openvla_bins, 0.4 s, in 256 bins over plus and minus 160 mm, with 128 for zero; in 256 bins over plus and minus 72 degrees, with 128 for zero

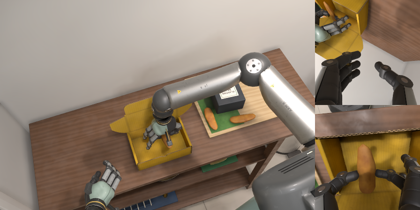R 30 124 1261, 6 51 86, -95 29 -11, 30, tips 0 -26 129, 23 78 145, 0 22 131, -23 78 145. L -182 226 1065, 0 -49 87, -83 49 28, 31, tips 0 25 145, 23 -23 146, 0 -23 146, -23 -23 146. Base. Camera 1226, -6 -51 -86

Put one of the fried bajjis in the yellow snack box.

131 149 163 128 128 128 30 128 128 128 128 128 128 128 128 128 128 128 128 128 128 128 128 128 128 62 128 128 128 128 128 128 128 128 128 128 128 128 128 128 128
